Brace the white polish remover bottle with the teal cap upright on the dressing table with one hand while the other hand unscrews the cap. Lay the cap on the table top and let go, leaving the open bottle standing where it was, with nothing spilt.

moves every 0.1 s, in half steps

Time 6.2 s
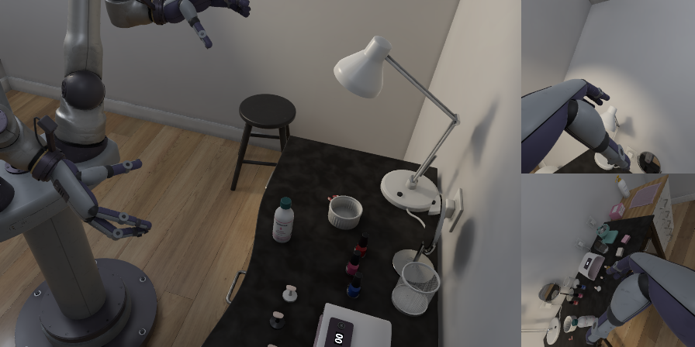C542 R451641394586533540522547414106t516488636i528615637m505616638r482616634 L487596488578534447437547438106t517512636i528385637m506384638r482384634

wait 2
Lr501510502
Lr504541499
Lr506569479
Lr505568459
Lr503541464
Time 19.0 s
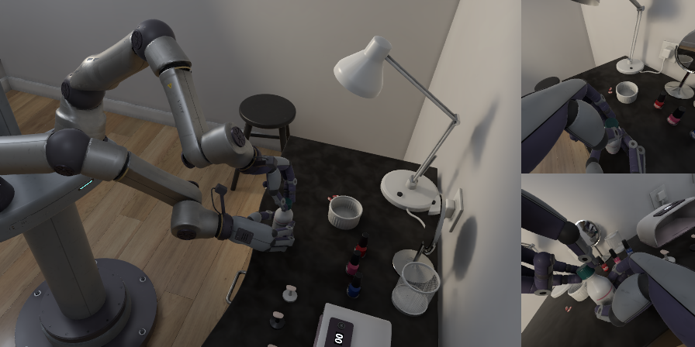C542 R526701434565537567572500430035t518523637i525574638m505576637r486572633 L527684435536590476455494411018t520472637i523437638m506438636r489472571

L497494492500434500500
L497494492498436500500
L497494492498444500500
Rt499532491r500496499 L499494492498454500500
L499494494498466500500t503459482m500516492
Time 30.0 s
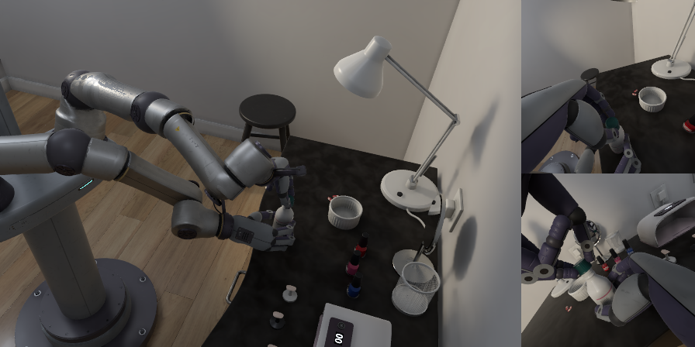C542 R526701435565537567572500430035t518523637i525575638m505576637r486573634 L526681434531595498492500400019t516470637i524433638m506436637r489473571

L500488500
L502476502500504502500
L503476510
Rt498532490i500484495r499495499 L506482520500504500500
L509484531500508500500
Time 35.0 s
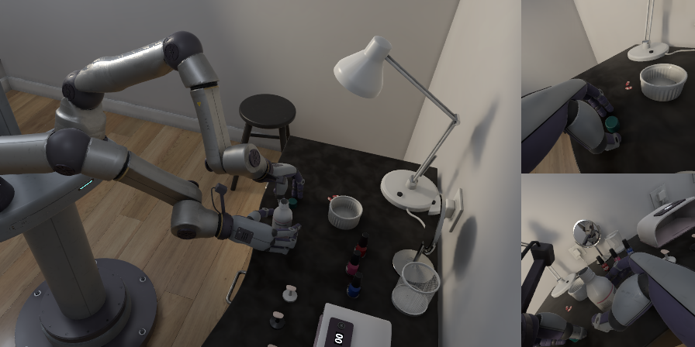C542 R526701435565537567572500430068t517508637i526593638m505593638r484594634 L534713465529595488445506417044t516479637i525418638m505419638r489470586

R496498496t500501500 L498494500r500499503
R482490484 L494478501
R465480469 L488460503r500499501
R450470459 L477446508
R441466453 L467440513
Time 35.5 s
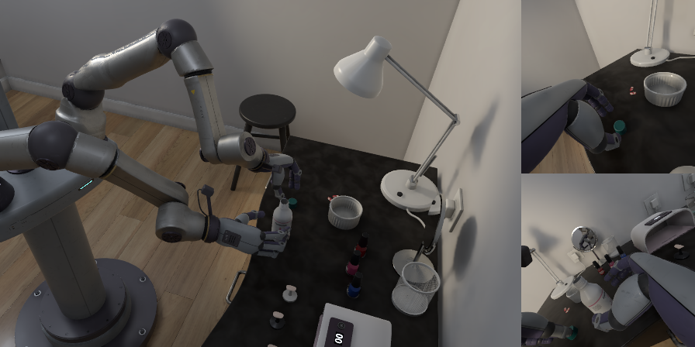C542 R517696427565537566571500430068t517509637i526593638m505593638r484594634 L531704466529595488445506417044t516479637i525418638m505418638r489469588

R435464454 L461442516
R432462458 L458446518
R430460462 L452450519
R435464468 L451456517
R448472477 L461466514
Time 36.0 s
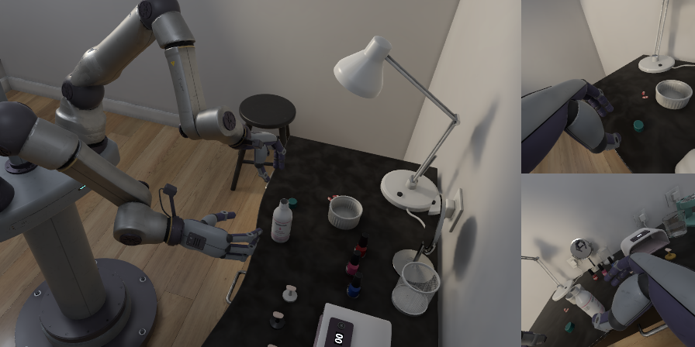C542 R500686417565537566571499430068t517509637i526593638m505593638r484594634 L518690471529595488445506417044t516479637i525418638m505418638r489469588

R464480485 L473478511
R483490492 L486490505
R496498498
hold
hold
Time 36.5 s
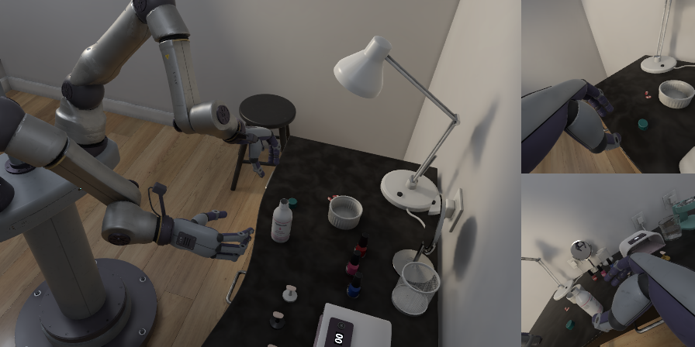C542 R496684415565537566572500430068t517509637i526593638m505593638r484594634 L516688472529595488445506417044t516479637i525418638m506418638r489469588

hold
L500500500
hold
hold
hold
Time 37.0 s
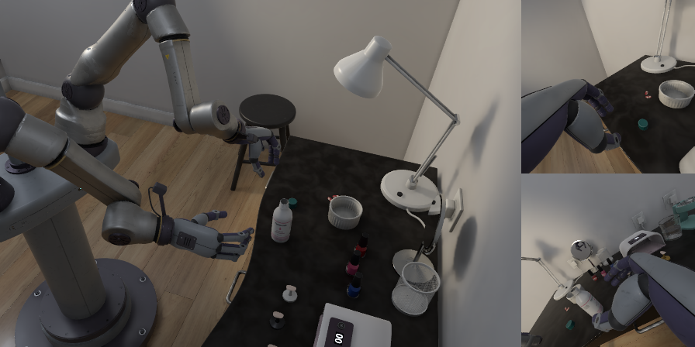C542 R496684415565537566572500430068t517509637i526593638m506593638r484594634 L516688472529595488445506417044t516479637i525418638m505418638r489469588

done
